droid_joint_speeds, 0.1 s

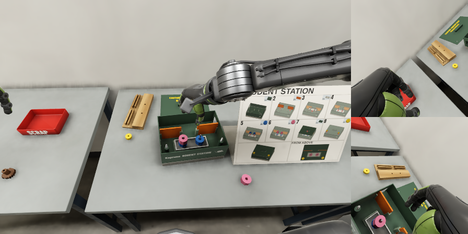R joints 115 49 -120 128 58 -54 71, 440 -136 223, 2 -2 -100, 94 35 2, 48, tips 15 15 125, 24 79 126, 6 78 125, -10 40 66, -21 40 59. L joints 111 82 -91 117 91 -71 17, 434 331 333, 0 1 -100, -94 34 0, 11, tips 15 -29 124, 15 -65 126, 6 -44 74, -10 -40 66, -21 -39 59. Torso joints 462. Base. Camera 99 -14 628, 64 -13 -76, -20 -98 0

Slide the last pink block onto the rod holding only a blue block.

[0.04, 0.12, -0.09, 0.16, -0.23, -0.57, 0.80, 0.49, 0.000, 0.000, 0.000, 0.000, 0.000, 0.000, 0.000, 0.000, 0.000, 0.000, 0.000, 0.000, 0.000, 0.000, 0.000, -0.03, 0.01, -0.03, 0.02, -0.03, 0.05, 0.00, 0.89, 0.000, 0.000, 0.000, 0.000, 0.000, 0.000, 0.000, 0.000, 0.000, 0.000, 0.000, 0.000, 0.000, 0.000, 0.000, 0.019, 0.000, 0.000, 0.00]
